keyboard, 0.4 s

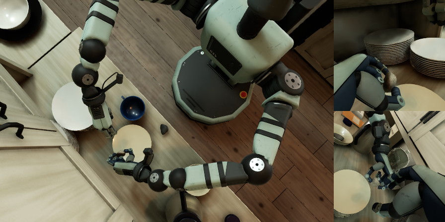R -187 841 63, 8 98 -19, 18 -20 -96, 40, tips 13 13 104, 20 66 106, 5 66 105, -9 34 56. L -177 939 -28, -30 72 62, 94 10 33, 16, tips 14 -19 90, 14 -58 92, 5 -37 57, -9 -35 51. Camera 1048, -1 99 13, 100 1 0

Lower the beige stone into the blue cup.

R> d8 f11 s15 k2 q10 L> d7 r9 w24 i14 q8 l2 x3
